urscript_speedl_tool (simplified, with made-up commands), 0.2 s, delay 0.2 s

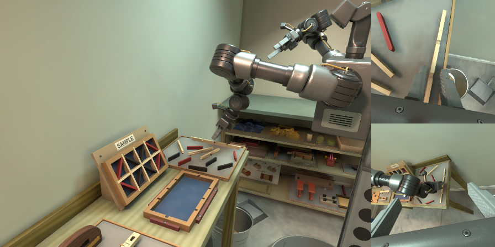R 432 58 1301, -80 58 -19, 9 42 90, 110. L 156 453 1160, -44 87 22, 45 0 90, 22. Camera 509, 1 32 95, 100 -2 0

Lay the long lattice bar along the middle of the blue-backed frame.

right: speedl(in_tool([0.000, 0.000, 0.000, 0.00, 0.00, 0.00]), a=5)
right: rq_move(0)
left: speedl(in_tool([-0.022, 0.001, 0.041, 0.00, 0.00, 0.00]), a=5)
left: rq_move(205)
